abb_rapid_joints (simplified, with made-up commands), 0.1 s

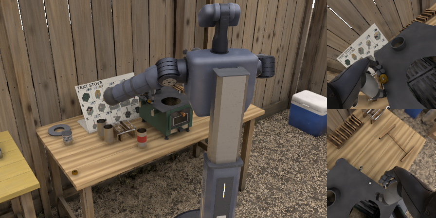R joints 74 16 -80 78 69 -84 125, 577 21 981, -16 60 -79, 43 -67 -60, 28, tips 15 25 124, 21 68 125, 4 69 125, -13 69 122, -28 71 109. L joints 37 51 -55 120 22 -90 81, 499 255 938, 1 0 -100, -90 -44 0, 46, tips 6 -12 124, 24 -73 125, 6 -73 126, -10 -40 66, -22 -39 59. Torso joints 779. Base. Camera -1335 483 1836, 88 -15 -46, -17 -99 1
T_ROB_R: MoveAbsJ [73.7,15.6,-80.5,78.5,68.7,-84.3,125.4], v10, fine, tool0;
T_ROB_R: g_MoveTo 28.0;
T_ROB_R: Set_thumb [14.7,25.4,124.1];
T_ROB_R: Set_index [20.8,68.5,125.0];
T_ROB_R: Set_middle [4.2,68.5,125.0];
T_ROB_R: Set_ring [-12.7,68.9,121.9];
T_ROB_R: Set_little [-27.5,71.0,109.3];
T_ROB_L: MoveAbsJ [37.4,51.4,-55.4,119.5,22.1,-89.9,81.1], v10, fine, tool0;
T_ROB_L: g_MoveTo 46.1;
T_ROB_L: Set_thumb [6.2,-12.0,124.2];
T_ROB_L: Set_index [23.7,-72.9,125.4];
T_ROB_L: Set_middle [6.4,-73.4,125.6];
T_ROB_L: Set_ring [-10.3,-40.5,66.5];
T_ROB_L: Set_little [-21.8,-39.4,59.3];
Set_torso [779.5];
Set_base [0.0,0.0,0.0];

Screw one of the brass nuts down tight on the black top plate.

T_ROB_R: MoveAbsJ [73.7,15.6,-80.5,78.7,68.7,-84.4,125.5], v40, fine, tool0;
T_ROB_R: g_MoveTo 27.9;
T_ROB_R: Set_thumb [14.9,25.3,124.1];
T_ROB_R: Set_index [20.8,68.5,124.9];
T_ROB_R: Set_middle [4.2,68.4,125.7];
T_ROB_R: Set_ring [-12.8,69.5,121.4];
T_ROB_R: Set_little [-27.6,71.1,109.6];
T_ROB_L: MoveAbsJ [37.5,51.3,-55.4,119.3,22.0,-89.8,80.9], v50, fine, tool0;
T_ROB_L: g_MoveTo 38.8;
T_ROB_L: Set_thumb [15.2,-20.0,124.2];
T_ROB_L: Set_index [23.7,-72.2,125.6];
T_ROB_L: Set_ring [-10.3,-40.4,66.5];
T_ROB_L: Set_little [-20.8,-39.4,58.9];
Set_base [0.4,0.0,-0.1];
